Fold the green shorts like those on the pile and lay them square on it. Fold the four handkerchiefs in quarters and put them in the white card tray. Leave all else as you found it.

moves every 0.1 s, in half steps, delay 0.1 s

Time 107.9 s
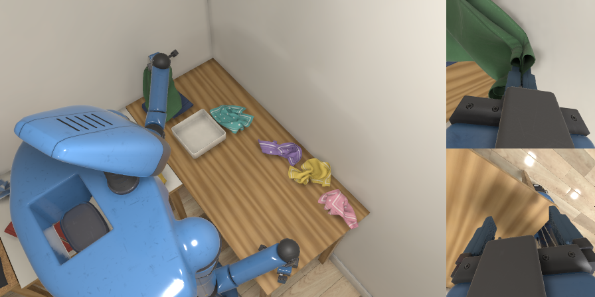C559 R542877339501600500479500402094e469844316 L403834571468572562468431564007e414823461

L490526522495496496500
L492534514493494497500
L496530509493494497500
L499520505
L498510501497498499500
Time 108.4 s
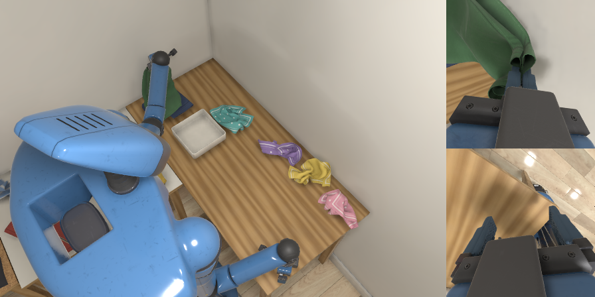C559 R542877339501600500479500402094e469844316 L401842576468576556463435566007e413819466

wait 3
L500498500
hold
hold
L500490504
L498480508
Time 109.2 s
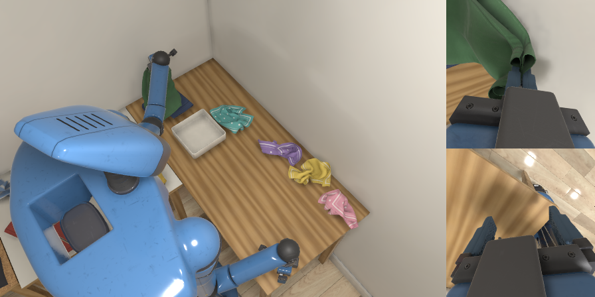C559 R542877339501600500479500402094e469844316 L401843576468577556462436567007e413818467

L497472514500498500500
L498470515
L499486510500496500500
L499510505500492500500
L501526502502490499500
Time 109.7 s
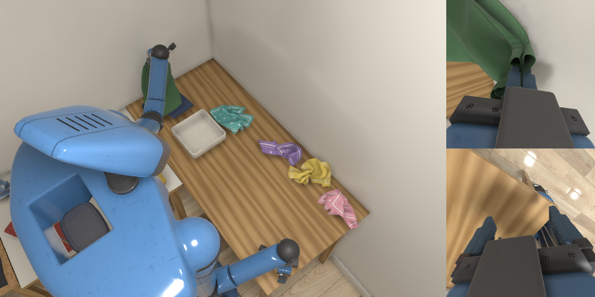C559 R542877339501600500479500402094e469844316 L401837580467577555461436566007e413814471

L501536497502490499500
L500542496500490500500
L501540495500490500500
L504536488500492500500
L508534483501492502500
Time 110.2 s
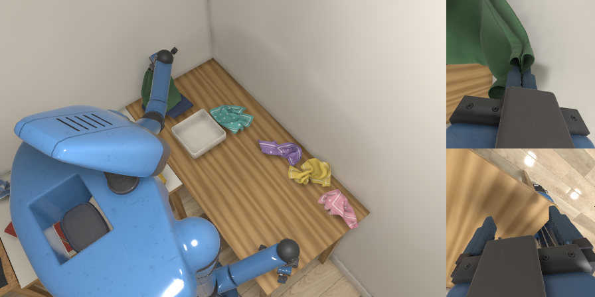C559 R542877339501600500479500402094e469844316 L401847579461576552454435561007e414814470

L511534479502492503500
L513534478504492502500
L511532479503492501500
L513532478503494501500
L517528478504496502500
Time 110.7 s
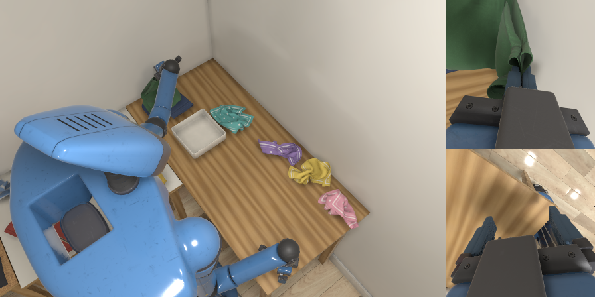C559 R542877339501600500479500402094e469844316 L404857574456575550451433556007e417819466

L518526475503498505500
L519522474503500505500
L521522473505500504500
L519522474505500504500
L519522474505500504500
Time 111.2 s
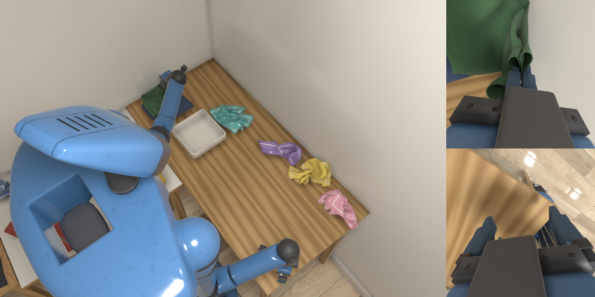C559 R542877339501600500479500402094e469844316 L409864567453571552453430553007e419824458

L519522474504498502500
L521524473504498502500
L521522473505500504500
L521522473505500504500
L522520475505500504500
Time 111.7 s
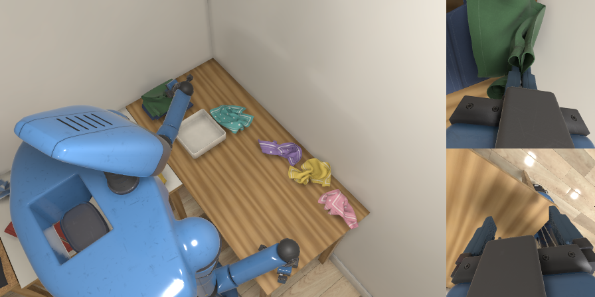C559 R542877339501600500479500402094e469844316 L415871560450567555455426550007e421829451

L521522473505500504500
L521522473505500504500
L520522476
L516516481502500503500
L511512484502500503500
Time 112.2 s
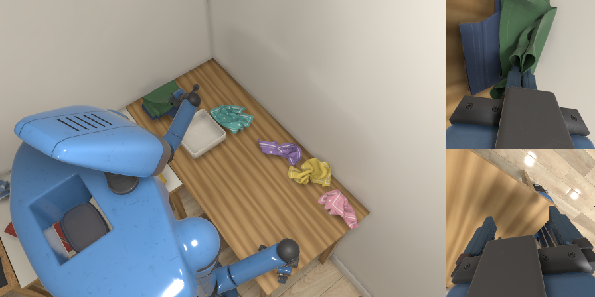C559 R542877339501600500479500402094e469844316 L421878552448563558458422547007e423833444

L506506491
hold
hold
hold
hold
hold
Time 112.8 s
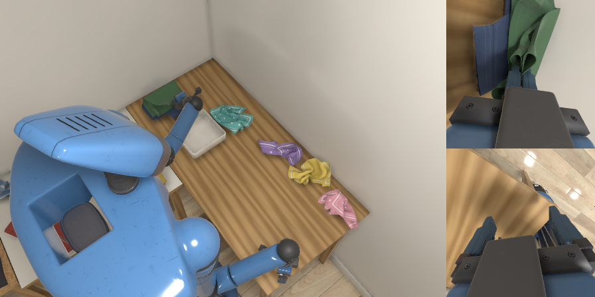C559 R542877339501600500479500402094e469844316 L422879551447562558459421546007e423834443

hold
L502500499
L505508492498500497500
L510514485494500494500
L513518483490500492500
L511518484490500492500
L505510490
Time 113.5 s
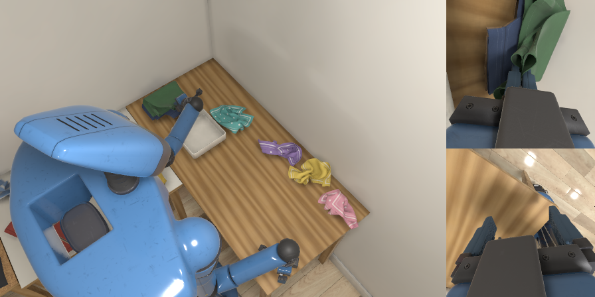C559 R542877339501600500479500402094e469844316 L424882548450567555455426550007e423834442

hold
hold
hold
L500500500500500500525
hold
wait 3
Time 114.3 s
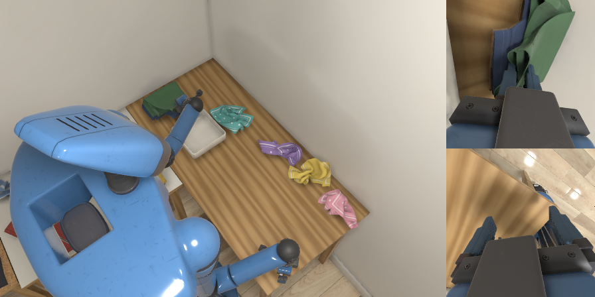C559 R542877339501600500479500402094e469844316 L425883547451568554455427551025e423834442

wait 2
L502498499
L502496496
L506494491498500497500
L511494487494500494500
L516492481491500494500
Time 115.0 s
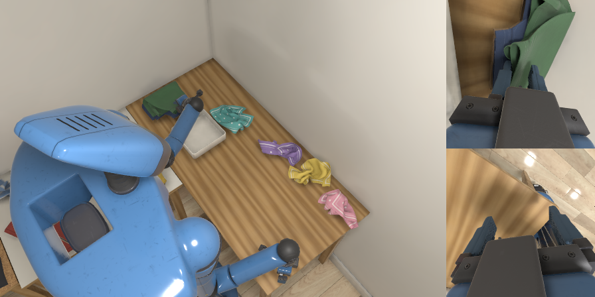C559 R542877339501600500479500402094e469844316 L426882546452569554454428551032e423834441

L520490479490500492500
L523488477489500490500
L524482474488500488500
L524474474486500488500
L524466474486500488500
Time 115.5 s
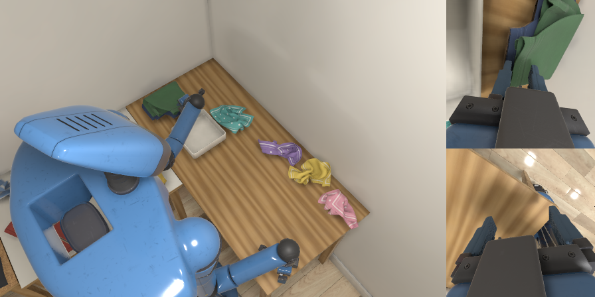C559 R542877339501600500479500402094e469844316 L431879540458578547448437558032e423835439

L524456474486500488500
L520450476487500489500
L515454482489498490500
L510464489493498493500
L504480495495500496500
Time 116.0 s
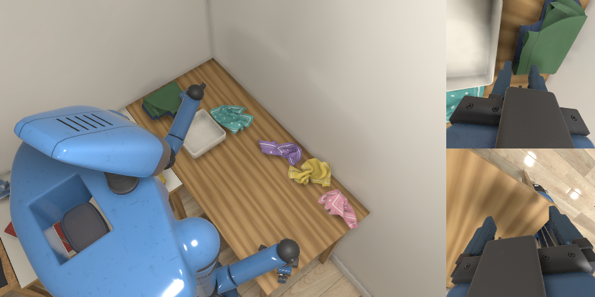C559 R542877339501600500479500402094e469844316 L437867533467587537442451565032e424834441

hold
hold
hold
hold
B501500500
B503500499
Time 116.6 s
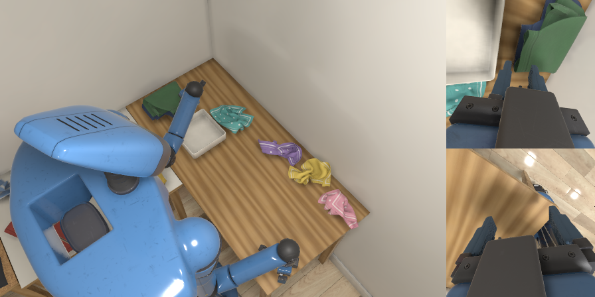C559 R542877339501600500479500402094e469844316 L438865533469589535441453566032e424834442

B505501498
B506501498
B508501498
B509502497
B509502497
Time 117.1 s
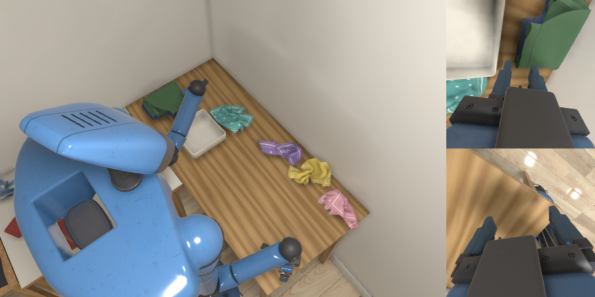C559 R544877340501600500478500402094e471844318 L441865535469588535441453566032e427834444

B509502497
B509502497
B508502498
B506501498
B504500499
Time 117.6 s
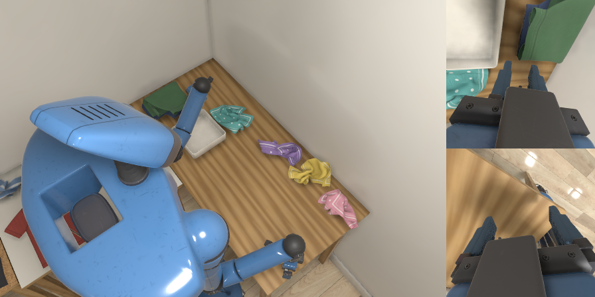C559 R547878343501600500478500403094e474844322 L447865539469588535442453567032e431834448

hold
hold
hold
hold
hold
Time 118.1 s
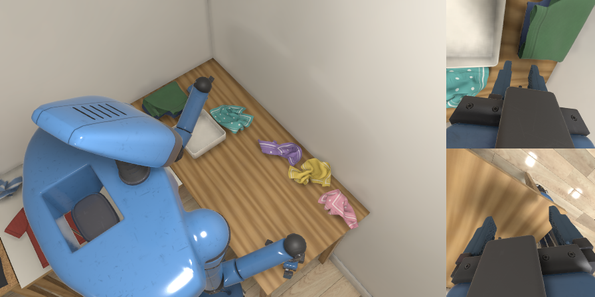C559 R548877343501600500477500403094e475844322 L447865539470588535442453567032e432834448

hold
hold
hold
hold
hold
hold
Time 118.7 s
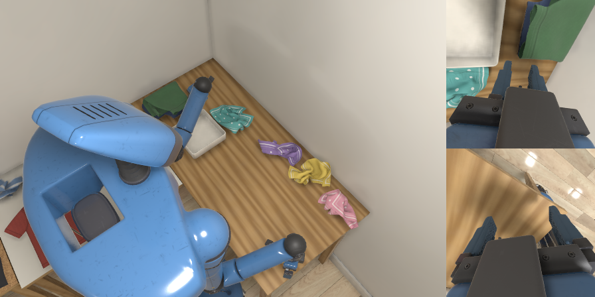C559 R548877343501600500477500403094e475844322 L447865539470588535442453567032e432834448

hold
hold
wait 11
L506500498498508501513
L515500498498518501500
L522500498496526500500
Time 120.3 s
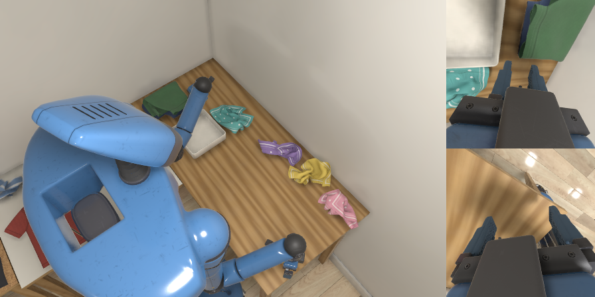C559 R548877343501600500477500403094e475844322 L448865539471589536445454570032e432834448

L529502498494534502500
L534502497494536502500
L533502496496536500500
L531500497496538500500
L531502497494538502500
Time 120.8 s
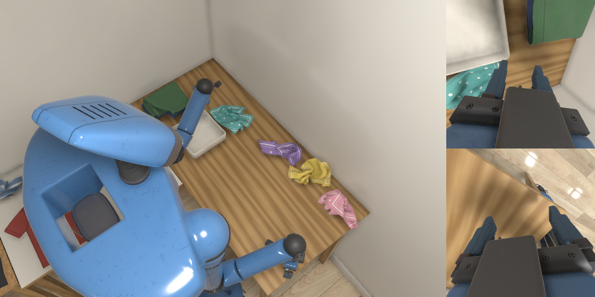C559 R548877343501600500477500403094e475844322 L456866538481590539468457584045e433835447

L533502496493536500500
L532500494493536500500
L532500494494536502500
L530502495495536503500
L528502496498538504500
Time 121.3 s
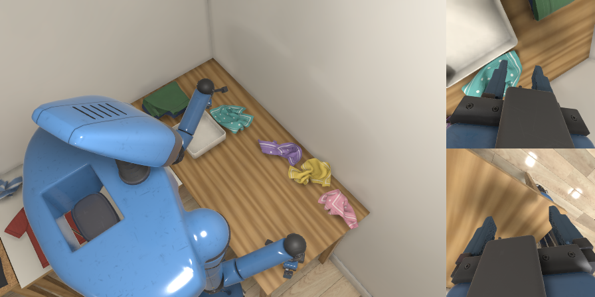C559 R548877343501600500477500403094e475844322 L465866537494592538501462592045e433834447

L524502497499538506500
L521502496500536507500
L524502497502536506500
L523502495502536506500
L521502496500536507500
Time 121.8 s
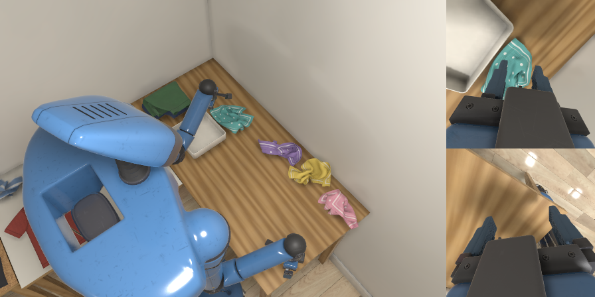C559 R548877343501600500477500403094e475844322 L473867536503592538539464585045e434834446

L522502498500536507500
L522502498500536507500
L523502495500536507500
L523502495502536506500
L521502496502536506500
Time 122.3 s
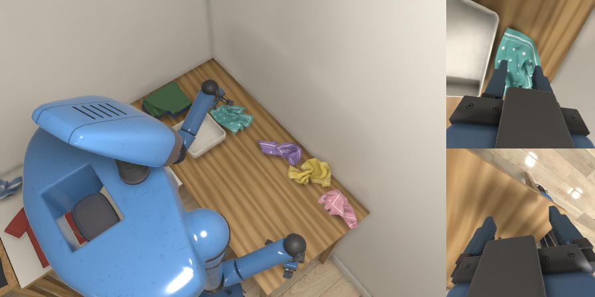C559 R548877343501600500477500403094e475844322 L478868535509593536566468568045e435834447

L522502493500536507500
L523502495500536507500
L521502496500538507500
L521502496500536507500
L523502495502536506500
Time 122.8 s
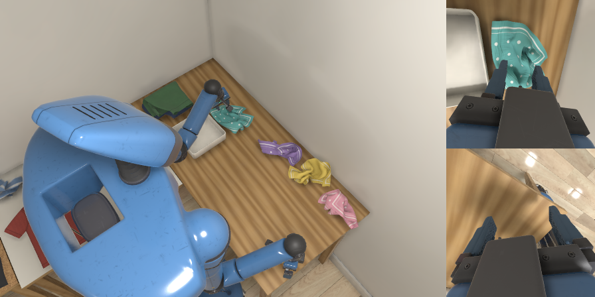C559 R548877343501600500477500403094e475844322 L485868534515593532588473539045e437833448

L525504494502536506500
L526508496503536508500
L527508497504536507500
L526508496504536507500
L526510496504536507500
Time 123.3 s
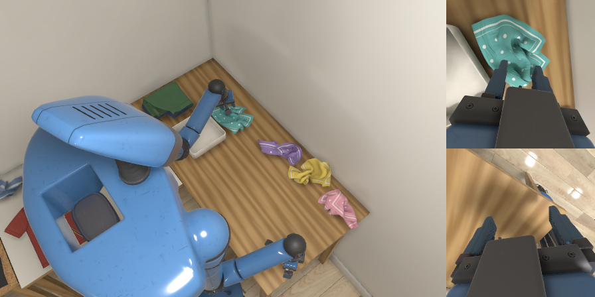C559 R548877343501600500477500403094e475844322 L492870532519594528598479502045e439831450

L528510496506536506500
L528510496507536507500
L527510494505536508500
L526510496504536507500
L526510496504536507500
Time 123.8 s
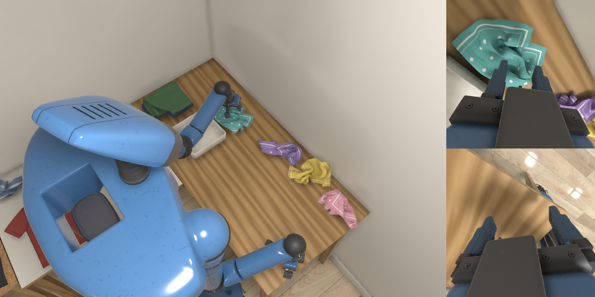C559 R548877343501600500477500403094e475844322 L499873531522594526595487470045e442830451

L526510496505536508500
L528508496505536508500
L527510494504534507500
L526510496504536507500
L526510496506536506500
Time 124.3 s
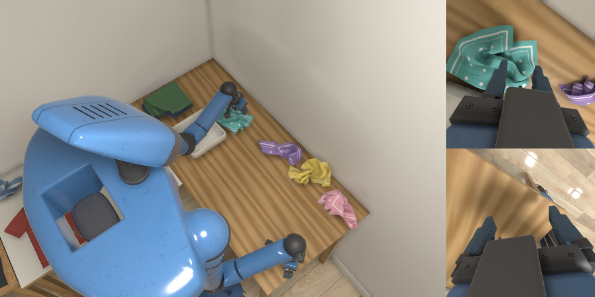C559 R548877343501600500477500403094e475844322 L507876530523595523579495439045e446827453

L526510496506534506500
L521506496504528507500
L515504498503520505500
L506504498501510502500
L502500499
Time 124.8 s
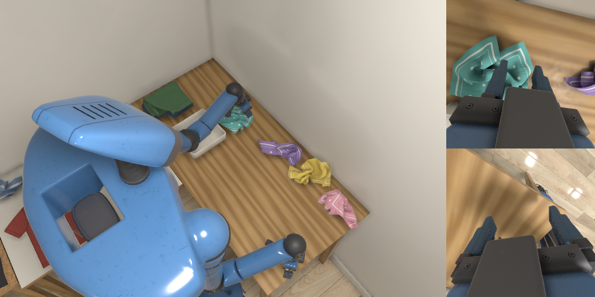C559 R548877343501600500477500403094e475844322 L513879529524595520558503419045e450824455

hold
hold
L502506503500502500495
L506512506499504498500
L508518509501506497500
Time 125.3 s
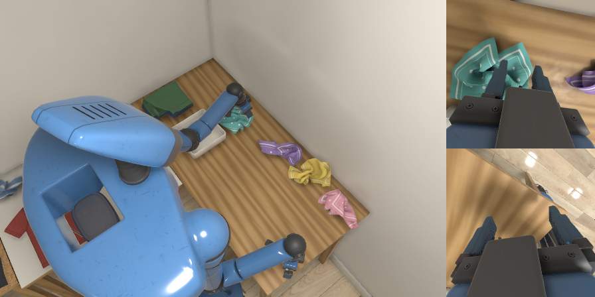C559 R548877343501600500477500403094e475844322 L514880529524595519556502417045e450824455

L508526509501506497500
L509530511501508497500
L510528512500508496500
L509526511500508496500
L509526511501508497500
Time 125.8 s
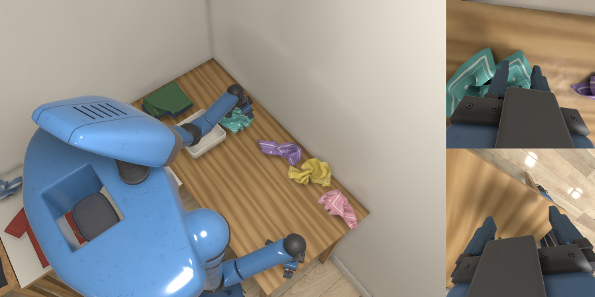C559 R548877343501600500477500403094e475844322 L517888533529594517550500413040e452819460

L506530506
L502530503
L500524500
L500514500
L502508499
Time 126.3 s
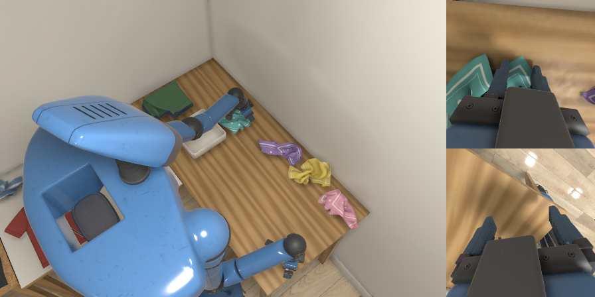C559 R548877343501600500477500403094e475844322 L518895534530594517548500412040e454815463

hold
L500500500
hold
hold
L500502500
L500506500
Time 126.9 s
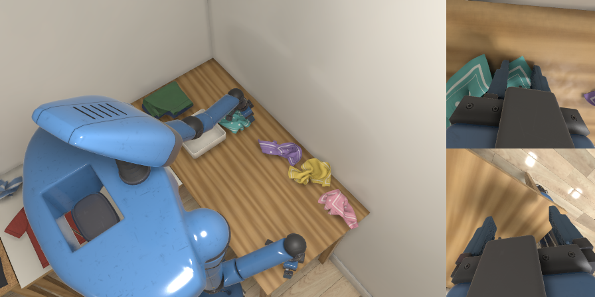C559 R548877343501600500477500403094e475844322 L518896534530594517548500412040e455815464

L500506500
hold
hold
L499504498500500500490
L499504498500500500490
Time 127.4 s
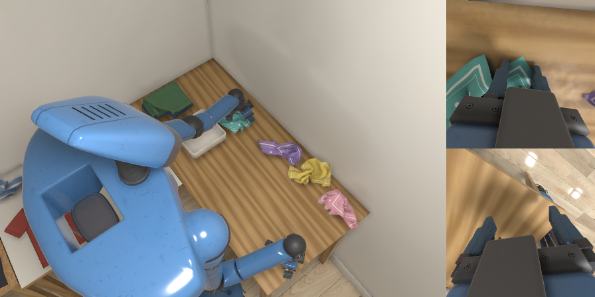C559 R548877343501600500477500403094e475844322 L518896534530594517548500412040e455814464

L500504500500500500490
hold
hold
L499504498498500501490
hold
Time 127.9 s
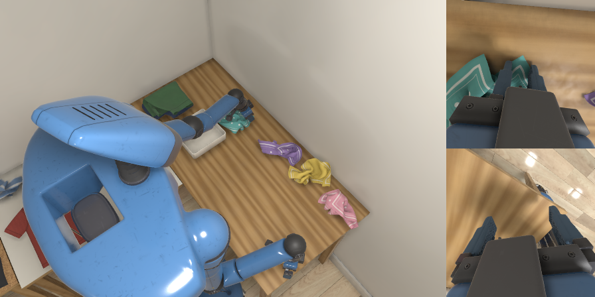C559 R548877343501600500477500403094e475844322 L518896534530594517548500412023e455814464

L500504500500500500497
hold
hold
L499504498500500500491
L499502498500500500491
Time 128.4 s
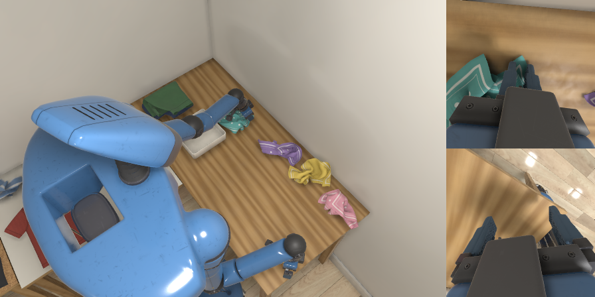C559 R548877343501600500477500403094e475844322 L518896534530594517548500412011e455814464

L499502498498500501495
hold
hold
hold
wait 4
L497492499502500499500
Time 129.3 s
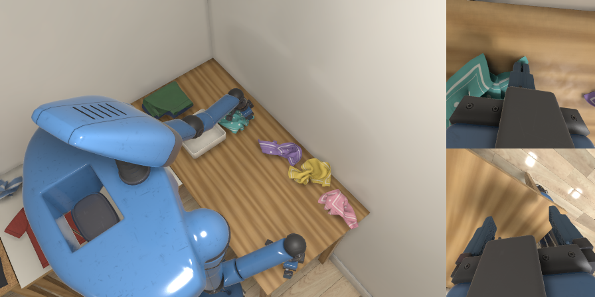C559 R548877343501600500477500403094e475844322 L518896534530594516548500412002e455814464

L495478496502500496500
L492462495503500493500
L490450495505500492500
L489446493506500491500
L490446492505500490500
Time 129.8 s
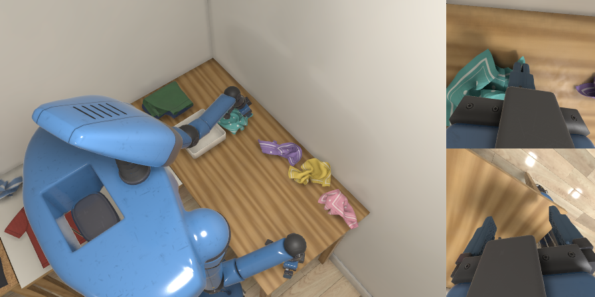C559 R548877343501600500477500403094e475844322 L516887533535592519548500412002e450822458

L490438492506500487500
L489428490508500486500
L489422490508500483500
L491416489510502482500
L491414489512502481500
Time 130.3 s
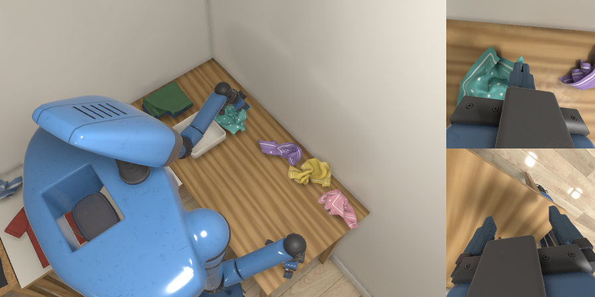C559 R548877343501600500477500403094e475844322 L513867530547584526548500412002e442830450

L491414489510500479500
L491414489509500480500
L491414489510500482500
L494414487510500482500
L500414481508502483500
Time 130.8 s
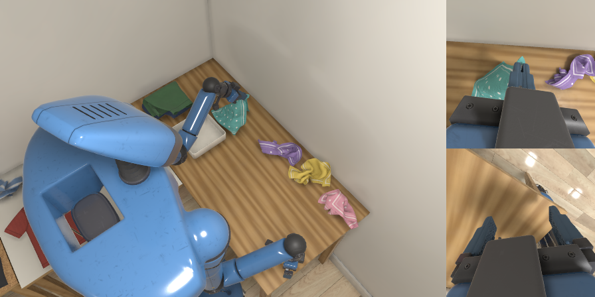C559 R548877343501600500477500403094e475844322 L510843527561571534548500412002e436834445

L503414479509502485500
L503414479509502485500
L505416478506502484500
L505416478506502484500
L503414479509502485500
